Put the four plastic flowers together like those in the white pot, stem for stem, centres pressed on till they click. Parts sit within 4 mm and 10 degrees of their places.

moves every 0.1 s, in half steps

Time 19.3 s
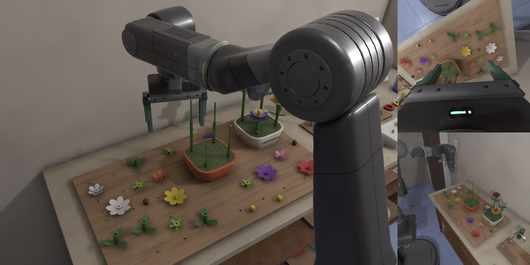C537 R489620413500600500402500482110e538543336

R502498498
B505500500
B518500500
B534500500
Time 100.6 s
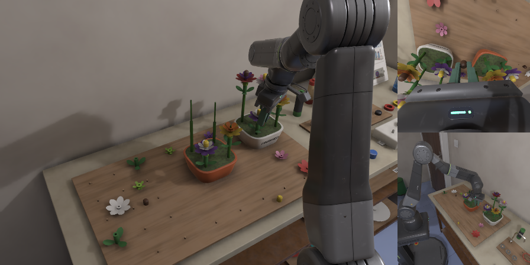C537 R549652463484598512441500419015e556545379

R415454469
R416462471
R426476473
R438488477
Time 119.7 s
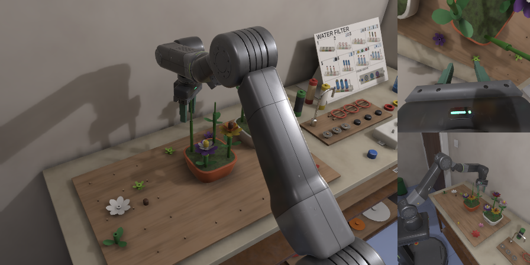C537 R491664484496600501459500409050e522571401

R442578481500478496500
R450580477500480496500
R462574479500486498500
R472564482500490500500
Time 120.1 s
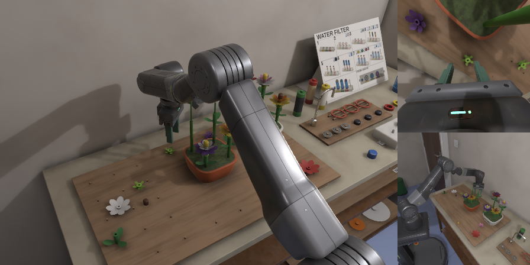C537 R480682480500600500472500404050e513580403

R486544488500494500500
R496526494
R500510496
R500502498500500500500
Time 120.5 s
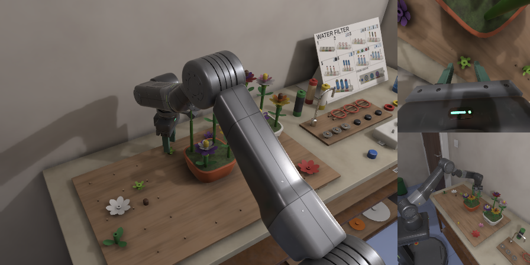C537 R477689478500600500475500403050e510584404

hold
hold
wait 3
R504496498
hold
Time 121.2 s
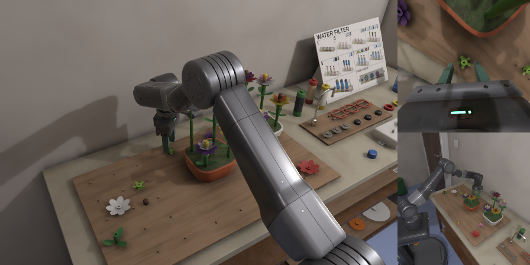C537 R477689478500600500475500403050e510584404

hold
R502498500
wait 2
R502506498
R502516498500502500500
R502518498
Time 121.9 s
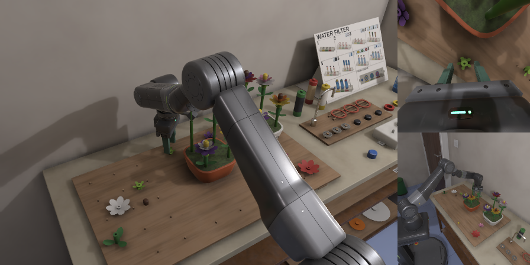C537 R477691478500600500474500403050e510585405

R502516500500502500488
R502512498
R502506498
hold
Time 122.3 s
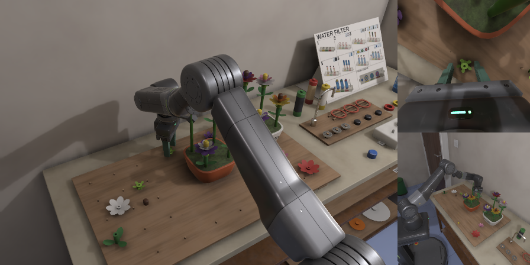C537 R477694478500600500473500404050e509586406

hold
R502498500500500502497
hold
hold
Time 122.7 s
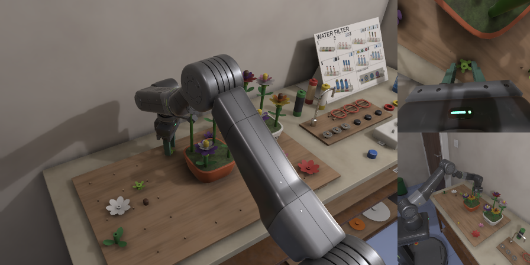C537 R477694478500600500474500404037e509586406

hold
R502468498
R506436498
R516412498
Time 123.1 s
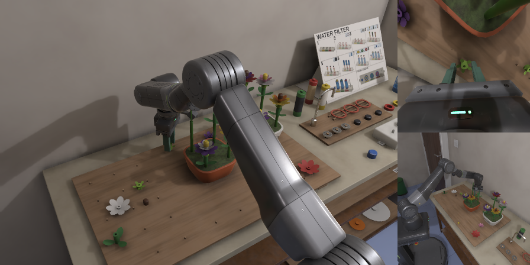C537 R478687478500600500474500404037e511583404

R524402500500502500500
R532398499500504500500
R536400499500506500500
R542404497
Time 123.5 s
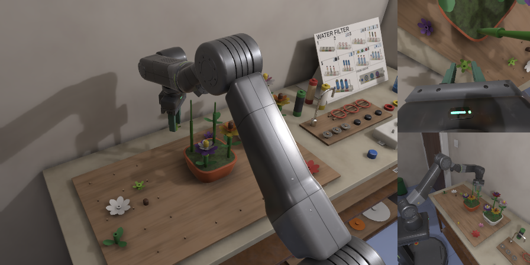C537 R484665478499600500471500404037e518572399

R548406495500504498500
R556412493500504498500
R564418491500504500500
R574426489
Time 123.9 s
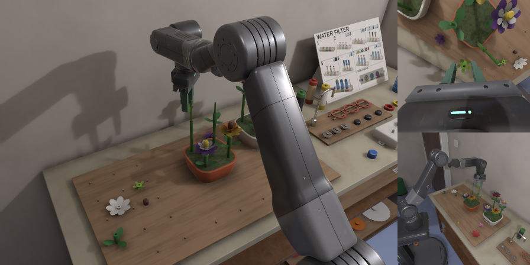C537 R496646477500600500468500405037e526562393

R578436487
R574456485
R566474487
R548490491
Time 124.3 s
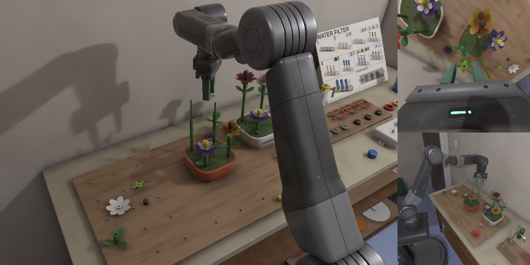C537 R512636475500600500468500405037e536554388

R530498494
R514500496
hold
hold
hold
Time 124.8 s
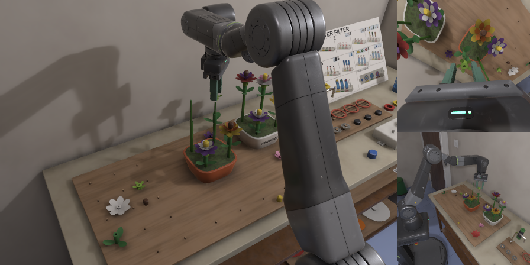C537 R516636474500600500468500405037e537553387

hold
hold
hold
R500500498
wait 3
R502502498
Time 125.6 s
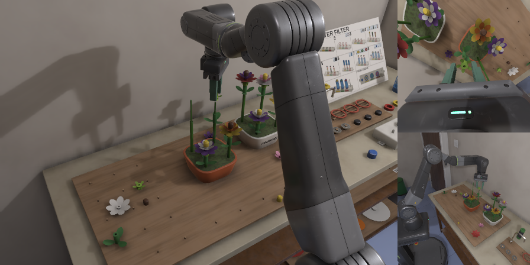C537 R515636474500600500468500405037e537553387

R500508498
R500510498
R502510498
R502512498
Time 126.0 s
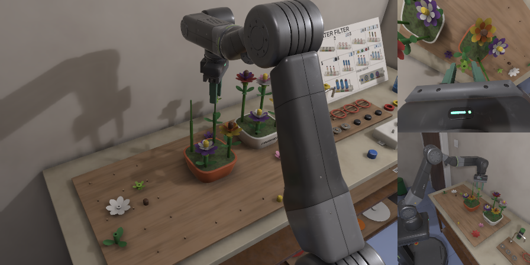C537 R515639474500600500468500405037e537553387

R502514498
R500522498
R500528498
R502530498
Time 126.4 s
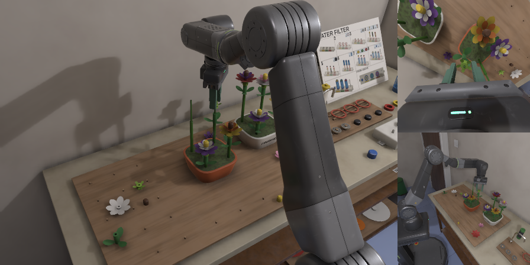C537 R515644474500600500468500405037e536554389

R502530498
R502524498
R500514498500500500510
hold
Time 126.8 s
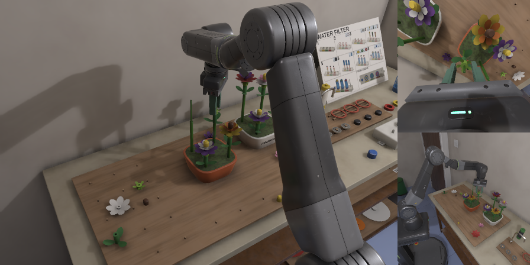C537 R515649474500600500468500405037e536556390

hold
hold
R502498498
hold
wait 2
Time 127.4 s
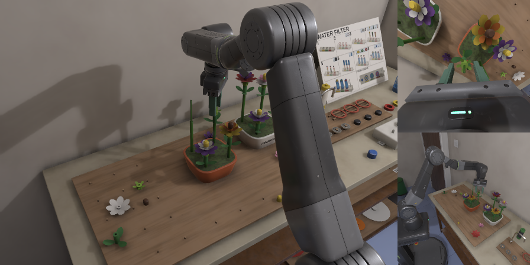C537 R515649474500600500468500405047e536556390

hold
hold
R496488496500500500535
R490478490
R474478478500498502500
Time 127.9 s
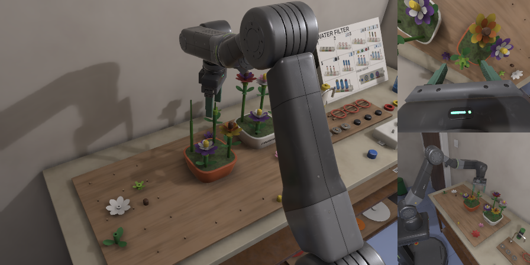C537 R513646473500600500468500405082e536555389

R455486467500496502500
R441494455
R431500451500498500500
R421510465500502500500
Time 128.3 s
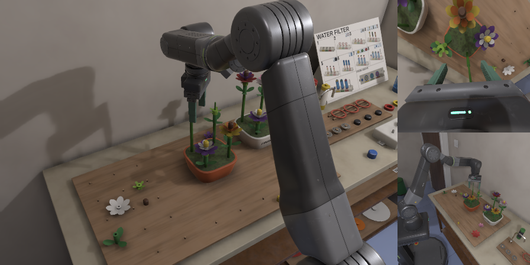C537 R499645464500600500470500405082e532553383

R416520481500506500500
R416532477500510500500
R419538463500516500500
R427542447500520500500
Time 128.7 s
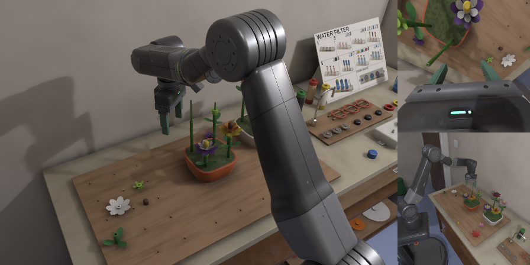C537 R483652459500600500462500407082e522556383

R433546441500522502500
R439548435500522502500
R443550433500522500500
R445548431500522500500
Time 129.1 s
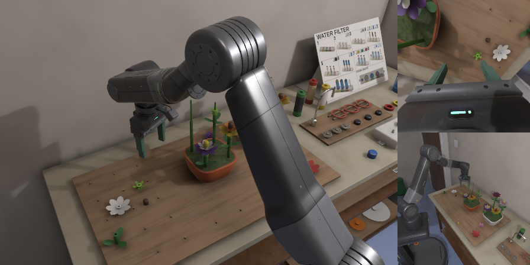C537 R467665443501600500445501416082e513558378

R445548431500522502500
R447550431500522502500
R447552431498522500500
R449552433498522500500
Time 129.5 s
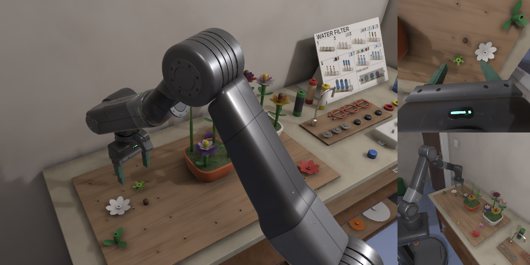C537 R454676428501600500432500427082e505561373

R451552437500520502500
R459548445500516502500
R467542457500514500500
R480530472500510500500
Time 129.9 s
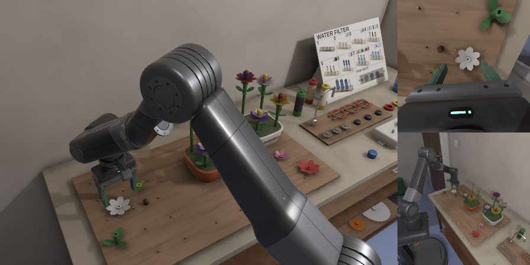C537 R445687417501600500423501436082e496566369

R490520484500504502500
hold
R502500498
hold
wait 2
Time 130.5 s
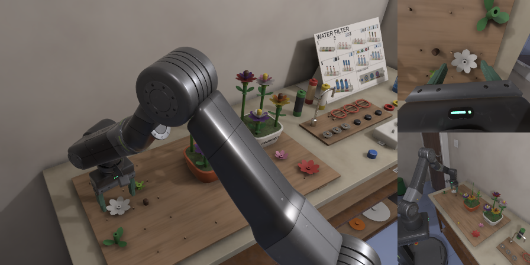C537 R445689416500600500423500437082e494567369

R500506498
R500514496
R502518496
R502516498500500500489
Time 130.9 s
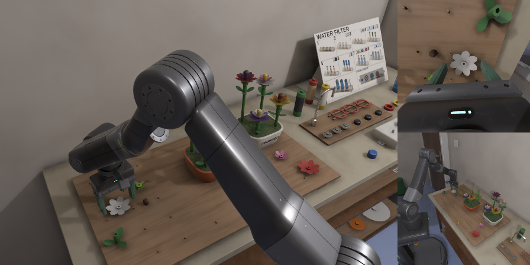C537 R444692416500600500423500437082e493569369

R502512500
R502506500
hold
R502498498
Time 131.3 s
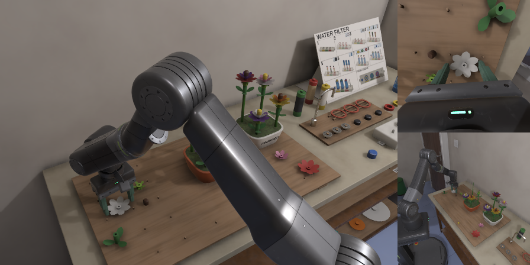C537 R444694416500600500423500437071e492570370

R502498498500500500496
hold
hold
hold
R504478500
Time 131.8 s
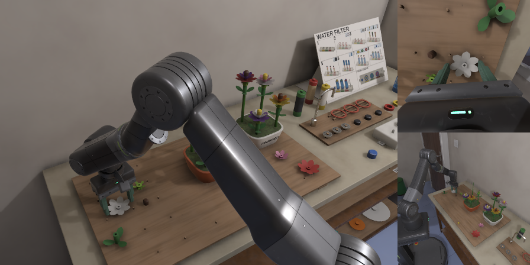C537 R444693416500600500423500437068e492570370

R512456504
R532440515
R552434525
R567434533
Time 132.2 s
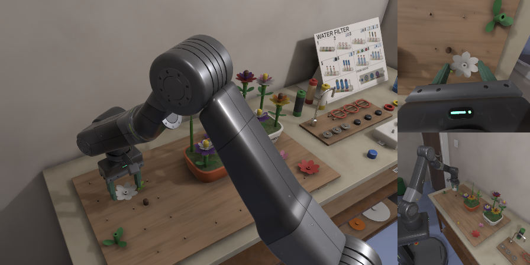C537 R452680420500600500423500437068e500563369

R573438537500502500500
R577440537
R577442537
R577444539
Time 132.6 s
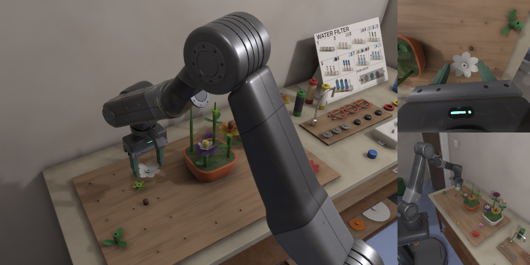C537 R469667429500600500422499437068e513554370

R577444539500502500500
R579444539
R579444541
R577446541
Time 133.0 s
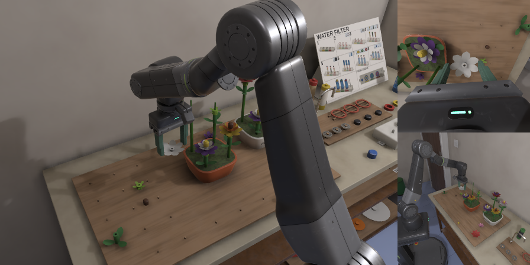C537 R486655438499600499421499438068e525548370

R577446543502502498500
R575446545
R573446547500502500500
R569448553
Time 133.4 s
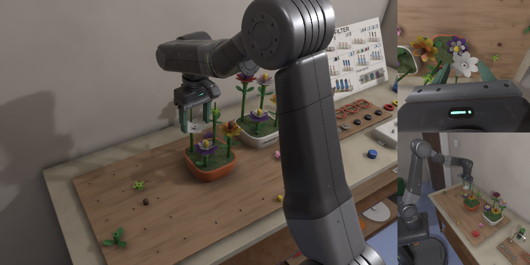C537 R502643449499600500421499439068e534545371

R565452561
R555458571500502498500
R543468577
R531484573
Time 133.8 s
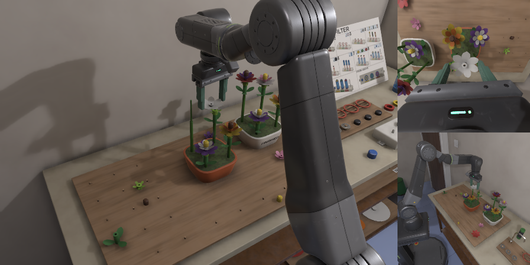C537 R513635465500600499420500440068e538548379

R523496562
R515500542
R508502524502502500500
R502502510
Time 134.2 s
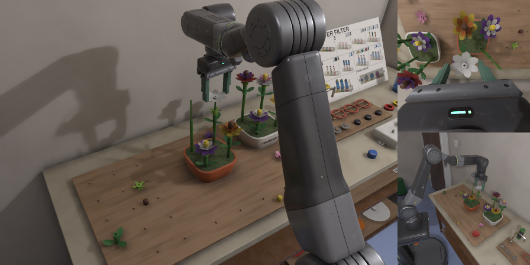C537 R516636473500600500420500440068e538553387

hold
hold
hold
R502498498
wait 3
R502504498
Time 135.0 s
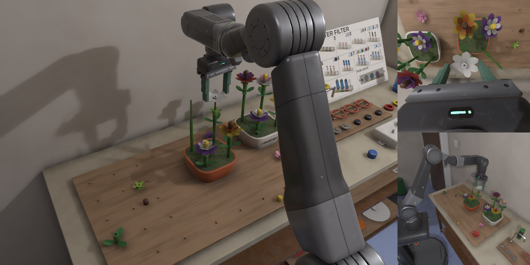C537 R516636474500600500420500441068e537553387

R502508498
R502510498
R502510498
R500512498
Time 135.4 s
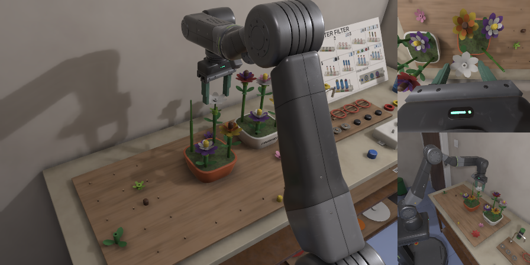C537 R516639474500600500420500441068e537553387

R500514498
R502520498
R502526498
R502522498
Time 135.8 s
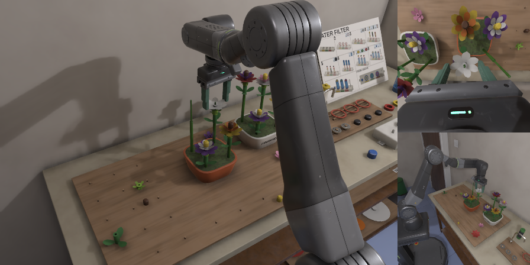C537 R516644474500600500420500441068e537554389

R500516498500500500510
hold
R502502498
hold
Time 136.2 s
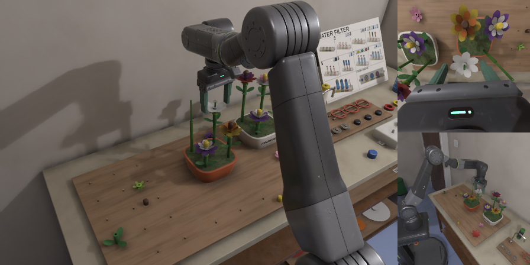C537 R516645474500600500420500441078e536555389

hold
hold
R506486496500500500477
R516474494
R546472485500498500500
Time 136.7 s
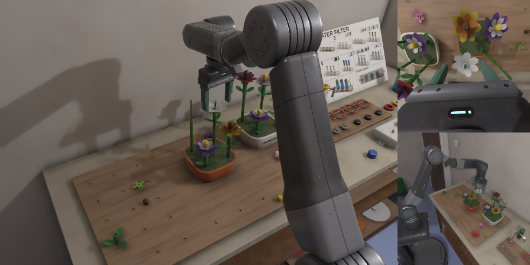C537 R517643473500600500420500440076e537554388

R576482477
R594502478500498500500
R598524482
R596544488
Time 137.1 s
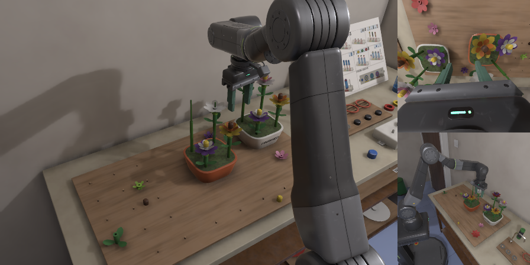C537 R536643469500600500421500439055e546549384

R590556493500500500500
R584564497
R580570499502500500500
R576576499
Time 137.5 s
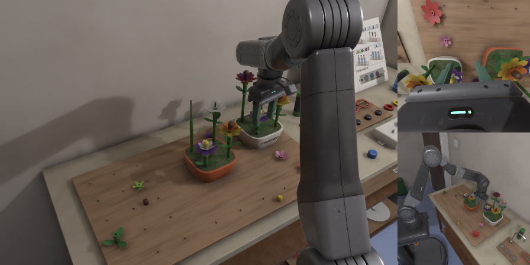C537 R555658469499600500421500439055e553551389

R570580499
R564582503
R556584507
R542580507500502500500
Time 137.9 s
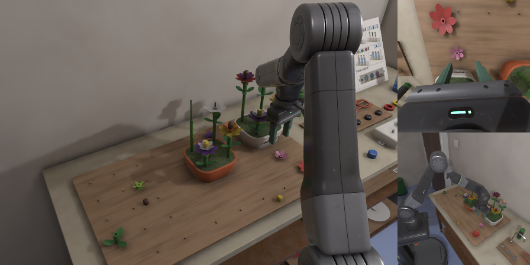C537 R569676470499600500421500439055e559558399

R526568506
R514546504500500498500
R506528502
hold
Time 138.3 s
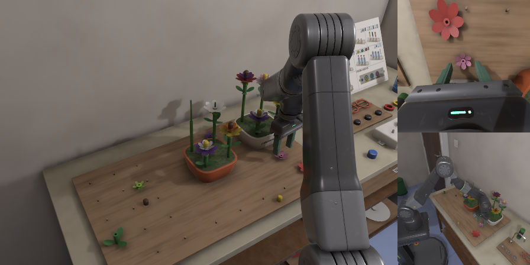C537 R573688471500600500420500440055e560564406

R500502500
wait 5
R498498498
hold
hold
hold
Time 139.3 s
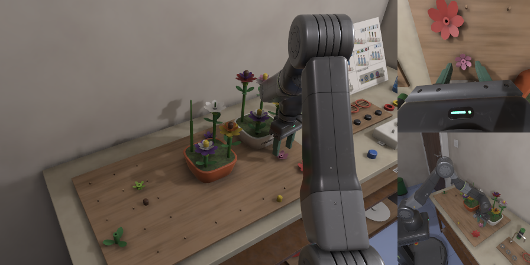C537 R573688471500600500420500440055e560565406

R500506498500502500500
R500516498
R500520498500502500500
R500518498500500500489
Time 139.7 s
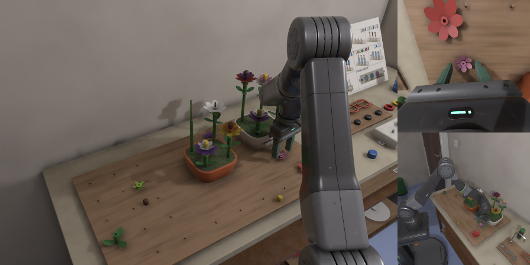C537 R573692471500600500419500441055e560566408

R500512498
R500506498
R500502498
hold
